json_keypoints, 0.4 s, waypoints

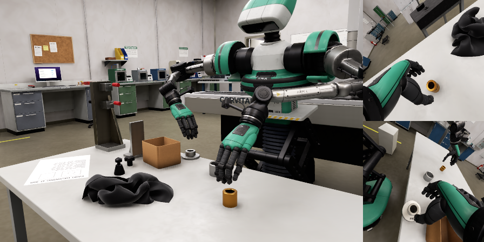R 363 -214 105, -13 7 -99, 34 94 2, 62, tips 15 8 125, 21 85 125, 4 85 125, -13 85 122, -27 88 109. L 612 157 92, 1 -8 -100, -100 -1 -1, 72, tips 15 -3 124, 21 -90 125, 4 -90 125, -12 -91 121, -28 -92 108. Camera 1218 564 365, -71 -68 -17, -69 72 -3
{"right": {"points": [378.2, -223.0, 223.9, 348.8, -252.7, 104.3, 376.6, -176.0, 106.2], "thumb": [14.6, 8.3, 124.9], "index": [21.4, 84.8, 125.4], "middle": [3.5, 85.0, 125.5], "ring": [-12.5, 85.4, 122.0], "little": [-27.3, 87.6, 109.1]}, "left": {"points": [610.2, 166.9, 211.5, 565.4, 156.4, 91.4, 657.7, 157.0, 92.4], "thumb": [14.7, -2.9, 124.2], "index": [20.7, -90.1, 125.4], "middle": [4.3, -90.4, 125.4], "ring": [-12.2, -90.9, 121.4], "little": [-27.5, -92.5, 108.0]}}

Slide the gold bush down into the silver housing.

{"right": {"points": [377.0, -213.9, 198.8, 360.9, -254.9, 80.0, 361.0, -173.7, 79.7], "index": [21.4, 85.0, 125.4], "middle": [3.6, 85.2, 125.5], "ring": [-12.5, 85.5, 122.0], "little": [-27.2, 87.6, 109.1]}, "left": {"points": [610.5, 166.8, 211.6, 565.7, 156.4, 91.5, 658.0, 156.9, 92.5], "thumb": [15.3, -2.9, 124.2], "middle": [4.3, -90.6, 125.3], "ring": [-12.1, -91.0, 121.4], "little": [-27.7, -92.3, 108.3]}}
